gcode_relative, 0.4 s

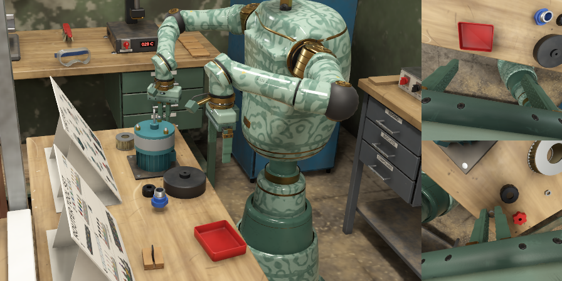R 389 -181 96, 0 0 -100, 89 -47 0, 12. L 372 382 263, 0 0 -100, 0 -100 0, 110. Base. Camera 822 1706 979, -27 -85 -45, -96 29 4

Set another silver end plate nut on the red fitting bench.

T1 G91 G1 X-6.7 Y-33.9 Z-53.8 A-0.1 B0.1 C-43.3 S0.1
